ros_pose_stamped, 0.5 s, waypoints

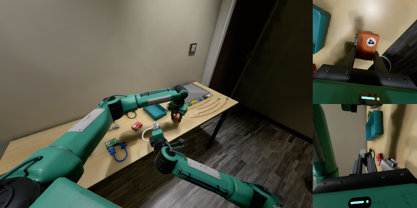R 513 168 141, 84 50 -23, -7 -31 -95, 14. L 683 83 72, -2 1 -100, -26 -97 0, 44. Camera 138 30 598, 75 27 -60, 34 -94 0
right_pose: {position: {x: 0.5126, y: 0.1678, z: 0.1406}, orientation: {x: -0.721, y: 0.305, z: -0.369, w: 0.501}}
right_gripper: {position: 0.0138}
left_pose: {position: {x: 0.6830, y: 0.0833, z: 0.0718}, orientation: {x: -0.992, y: 0.129, z: 0.011, w: 0.001}}
left_gripper: {position: 0.0441}

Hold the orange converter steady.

right_pose: {position: {x: 0.5632, y: 0.1558, z: 0.1465}, orientation: {x: -0.684, y: 0.332, z: -0.443, w: 0.474}}
right_gripper: {position: 0.0000}
left_pose: {position: {x: 0.7021, y: 0.0911, z: 0.1093}, orientation: {x: -0.989, y: -0.133, z: 0.069, w: -0.009}}
left_gripper: {position: 0.0312}
